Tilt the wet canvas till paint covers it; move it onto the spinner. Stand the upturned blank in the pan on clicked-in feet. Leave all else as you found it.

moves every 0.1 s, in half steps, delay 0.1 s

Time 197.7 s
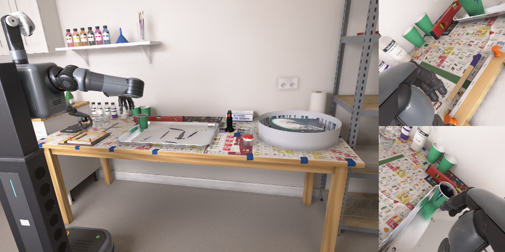C518 R385596644498600500516501599096t517487622i529604624m506607625r482607621e430544542 L294631685503600506437507422049t517486624i526421624m506421624r487460566e224580592

L547502487495466503500
L546502489496466502500
L543502489496466502500
L540508489496470502500
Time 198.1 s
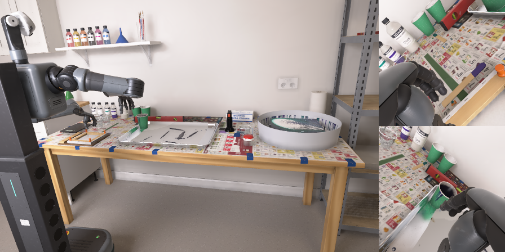C518 R385596644498600500516501599096t517487622i529604624m506607625r482607621e430544542 L304632682501600502459502409049t517486624i526421624m506421624r487460567e235586591

L528520492499478502500
L518526494499486502500
L507526498
L502520501
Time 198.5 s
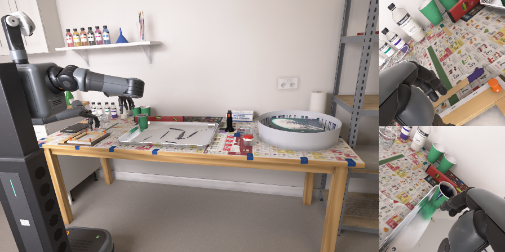C518 R385596644498600500516500599096t517487622i529604624m506607625r482607621e430544542 L310635680500600500476500403049t517486624i526421624m506421624r487460567e244588590

hold
L500502497
hold
L500500500
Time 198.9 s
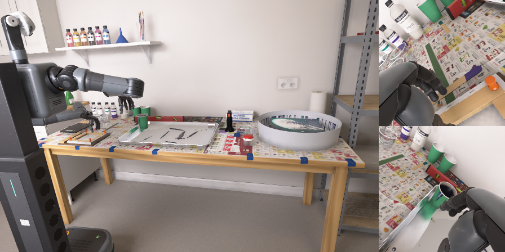C518 R385596644498600500516500599096t517487622i529604624m506607625r482607621e430544542 L310638680500600500476500403049t517486624i526421624m506421624r487460567e244588589

hold
L500500500500502500500
L500500497500506500500
L500500497500510500500
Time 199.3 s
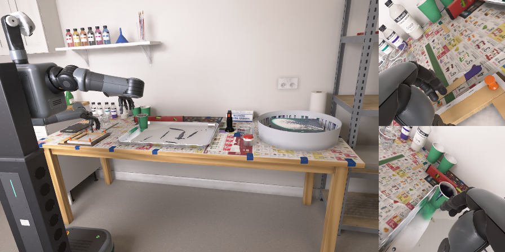C518 R385596644498600500516501599096t517487622i529604624m506607625r482607621e430544542 L310638680500600500475500403049t517486624i526421624m506421624r487460567e244588589

L500498497500510500500
L500498497500508500500
L500500497500506500500
hold
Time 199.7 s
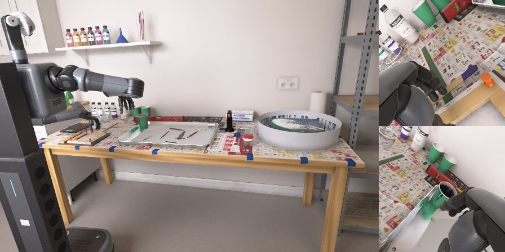C518 R385596644498600500516500599096t517487622i529604624m506607625r482607621e430544542 L310638680500600500469500405049t517486624i526421624m506421624r487460567e243588590

L500500500
hold
hold
L500502500
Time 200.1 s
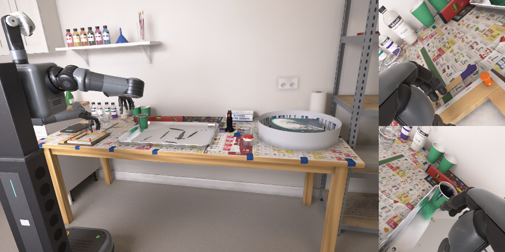C518 R385596644498600500516500599096t517487622i529604624m506607625r482607621e430544542 L310638680500600500468500405049t517486624i526421624m506421624r487460567e242588590

L500506500
L500510500
L500510500
L500510500
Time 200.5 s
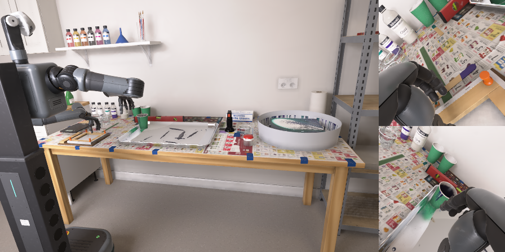C518 R385596644498600500516500599096t517487622i529604624m506607625r482607621e430544542 L310639680500600500468500405049t517486624i526421624m506421624r487460567e243588590

L500512500
L498512499
L498510499
L500510500
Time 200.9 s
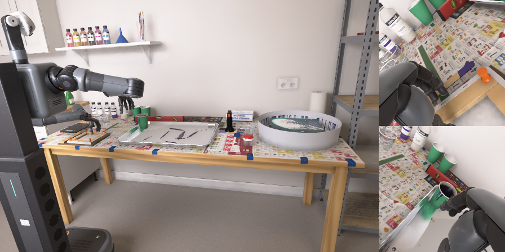C518 R385596644498600500516500599096t517487622i529604624m506607625r482607621e430544542 L310641680500600500468500405049t517486624i526421624m506421624r487460567e243588589

L501512498
L500512500
L500508500
hold
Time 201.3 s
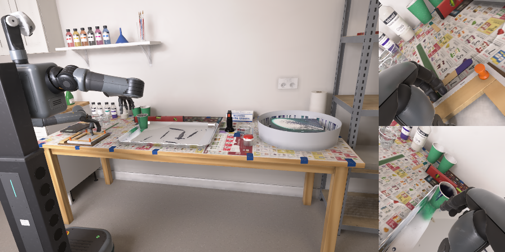C518 R385596644498600500516500599096t517487622i529604624m506607625r482607621e430544542 L310644680500600500468500405049t517486624i526421624m506421624r487460567e244588589

L500500500
hold
hold
hold
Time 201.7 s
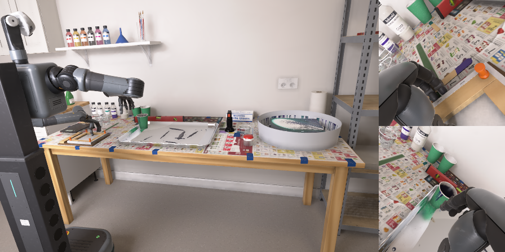C518 R385596644498600500516500599096t517487622i529604624m506607625r482607621e430544542 L310644680500600500468500405049t517486623i526421624m506421624r487460567e244588589

hold
hold
Lt500496500i500504500m500504500
Lt500495500i500505500m500505500
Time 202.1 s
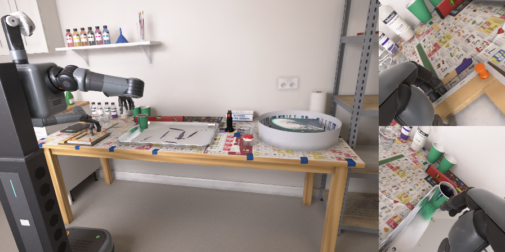C518 R385596644498600500516500599096t517487622i529604624m506607625r482607621e430544542 L310644680500600500468500405049t517486623i526421624m506421624r487460567e244588589

Lt500495500m500505500
Lt500496500i500504500m500505500
Lt500496500i500499500m500505500
Lt500496500m500500499
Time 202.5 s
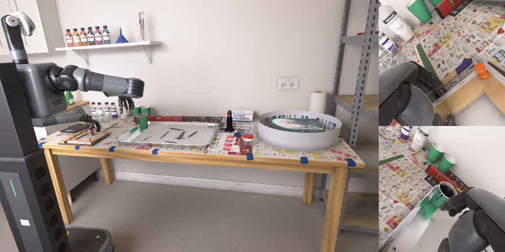C518 R385596644498600500516500599096t517487622i529604624m506607625r482607621e430544542 L310644680500600500468500405040t517482624i526425624m506426625r487460567e244588589

Lt500496500m500499500
Lt500495500
hold
Lt500495500
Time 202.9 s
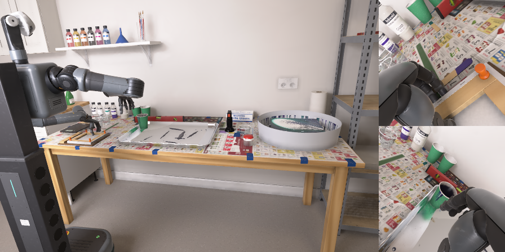C518 R385596644498600500516500599096t517487622i529604624m506607625r482607621e430544542 L310644680500600500468500405037t517478624i526424624m506426625r487460567e244588589

Lt500495500
hold
Lt500496500
Lt500496500
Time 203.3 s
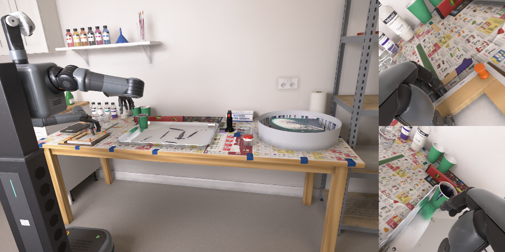C518 R385596644498600500516500599096t517487622i529604624m506607625r482607621e430544542 L310644680500600500468500405033t517474624i526424624m506425625r487460567e244588589

Lt500496500
Lt500497499i500501500m500503499
Lt503476491i499512498m500513496r500500498
Lt506459479i498522495m500523491r500500497
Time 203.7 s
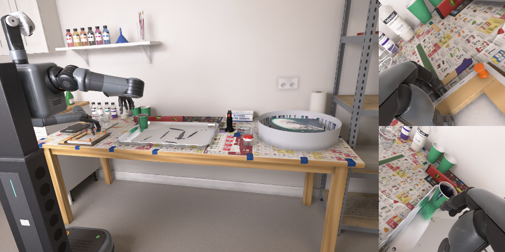C518 R385596644498600500516500599096t517487622i529604624m506607625r482607621e430544542 L310644680500600500468500405032t517472624i526423624m506425625r487460567e244588589

Lt508451471i498527492m500527488
Lt507453472m500527488r500500497
Li498527492m500528488r500500497
Lr500500497
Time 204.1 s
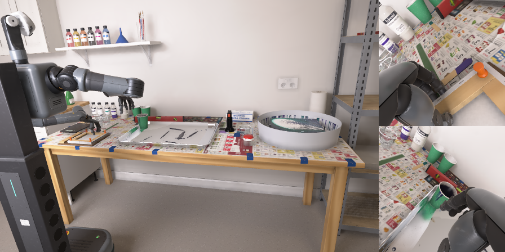C518 R385596644498600500516500599096t517487622i529604624m506607625r482607621e430544542 L310644680500600500468500405027t516469623i526425624m506426624r487460563e244588589

Lr500500497
R498498499t500506502i500497501m500496500r500496500 L500498500
R491496495506498502500t500511502i499491501m500491500r501491500 L500490500t509454471r500499497
R481492492513494503500t500513501i499489500m500488500r501488500 L500478500
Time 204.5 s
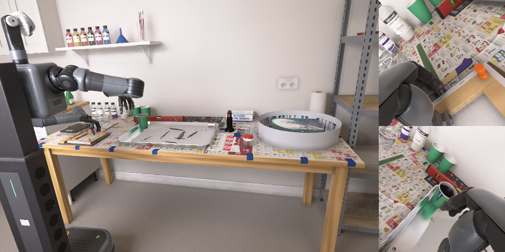C518 R385596644498600500516500599096t517488622i529603624m506606625r482606621e430544542 L310644680500600500468500405027t515469623i526426624m506426624r487460560e244589589

R470484486522490502500t500512500i499490499m500488500r501488500 L500460500
R460480480527486504500t500509499i499491499m500488500r501488500 L498442499r500499499
R455478476531484507500t500511500i499489500m500488500r501488500 L500424497
R451478475533484507500t500514500i499487500m500488500r501488500 L504412495
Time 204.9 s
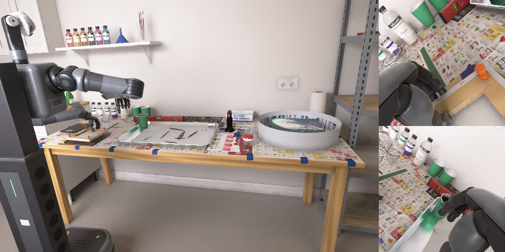C518 R379593642494599514510486599070t517504624i527590624m506591625r483591621e431544535 L310637680500600500468500405027t515469623i526426624m506426624r487459557e242588589

R449478476533484507500t500512500i499488500m500488500r501488500 L508404494498502499500
R451478478533484507500i500497500m500498500r500495500 L509402492497508497500
R454478477533484507500t500498500i500499500m500499500 L510410488495516496500
R452480476533484507500t500501500i500498500m500497500r500498500 L513420485492522494500e490480525
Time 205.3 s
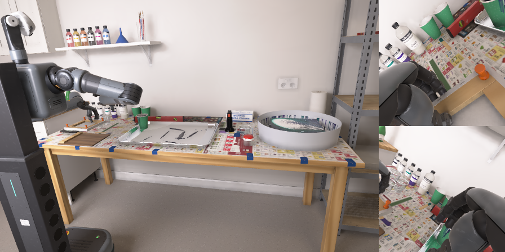C518 R369588638487593534500465594044t517517624i526576625m506578625r485578621e429549524 L312619679501600500466501406027t515469623i526426624m506426624r487458557e241586592

R451480478533484507500t501515498i499490499m500494499 L517428483492528491500e488478527
R453480479532484508500t499500500i500499500m500499500r500499500 L517432483490532490500
R454480480532482508500t500499500i500501500m500499500r500499500 L518434481490532490500t510453472r500499499
R454480480533482507500 L518434481490532490500
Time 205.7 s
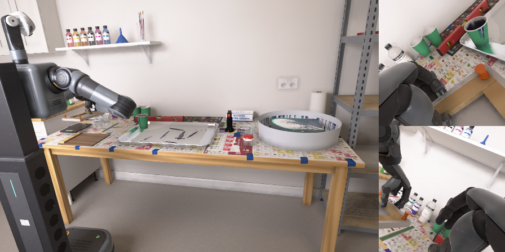C518 R357582633476579556491441580032t517525623i526571624m506575624r485576621e421563513 L316600674507600494447499415027t515469623i526426624m506426624r487458557e239582597

R453482479533484507500 L518434481490532490500
R453480479533484507500m500499500 L518434481490532490500
R451480480533484507500 L517436483490532490500
R451480480532484508500 L516444484490528490500
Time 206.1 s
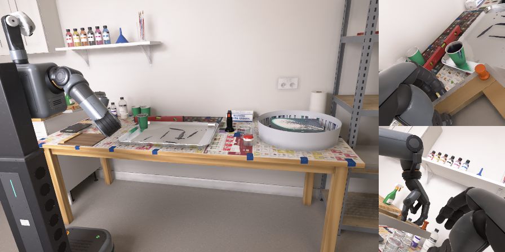C518 R347577629465562570486422561039t517519623i526574624m506575624r485575621e403578501 L320586670512598486428499430027t515469623i526426624m506426624r486457556e239577603

R454480480532484508500 L512460489492520494500
R454480480532482508500 L508474494495512496500
R454482483531482507500
R460482485529486506500 L500496500t511453471
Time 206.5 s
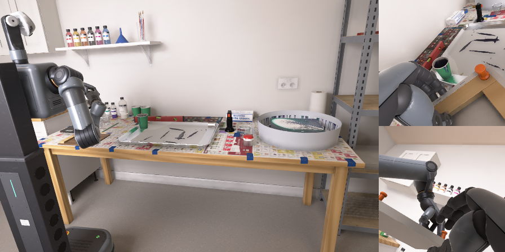C518 R336572625453541578484409538039t517519623i526574624m506575624r485575621e381588495 L323577667515597479418500443027t515469623i526426624m506426624r486457556e242573607

R471488489522490505500
R480494496513494503500
R484500510504496501500
R482506522
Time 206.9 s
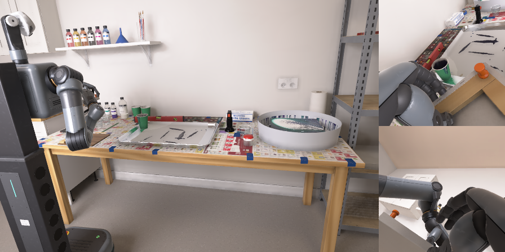C518 R328569623446526580485403521039t517519623i526574624m506575624r485575621e372590496 L323576667515596479418501443027t517469623i526426624m506426624r486457556e242573607

R478510533e484518536
R473514540e478520542
R470514543
R473512540
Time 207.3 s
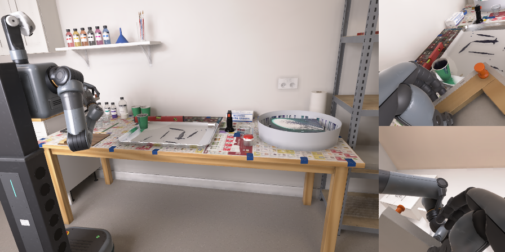C518 R323571629445526579485403521039t517519623i526574624m506575624r485575621e369594503 L323576667515597479418500443027t517469623i526426624m506426624r486457556e242573607

R478510533
R485508524
R493504512
hold
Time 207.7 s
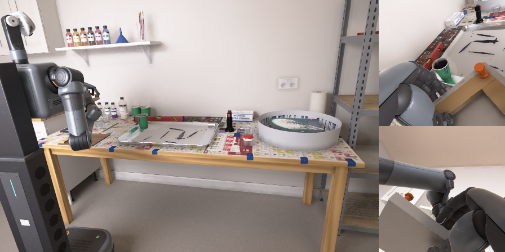C518 R318573637445526579485403521039t517519623i526574624m506575624r485575621e366597511 L323576667515597479418500443027t517469623i526426624m506426624r486457556e242573607

hold
hold
hold
Rt500503500i500497500m500496500r500496500
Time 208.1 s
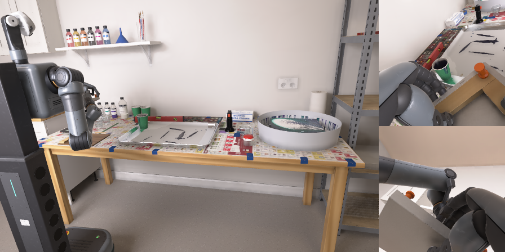C518 R318573637445526579485403521039t517519623i526574624m506575624r485575621e366597512 L323576667515597479418500443027t517469623i526426624m506426624r486457556e242573607

Rt500504500i500496500m500495500r500495500
Rt500504500i500496500m500495500r500495500
Rt500504500i500496500m500495500r500495500
Rt500504500i500496500m500495500r500495500
